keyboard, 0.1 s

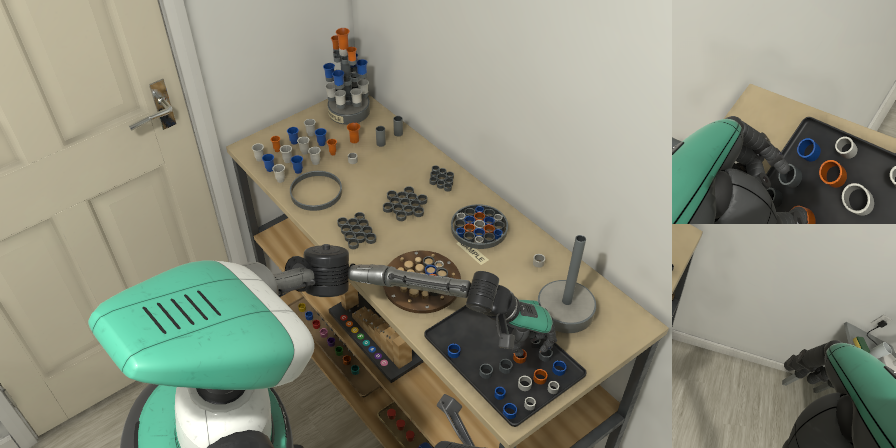R 188 1133 508, 0 100 0, 97 0 23, 96, tips 15 -12 123, 21 106 124, 4 106 125, -13 107 122, -28 104 102. L 300 1330 911, 3 100 0, -99 3 -12, 21, tips 15 -22 124, 15 -72 126, 6 -43 74, -10 -40 66, -21 -39 60. Base. Camera 1395, -6 71 70, 100 8 0

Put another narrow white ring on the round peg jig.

L> d9 f4 s15
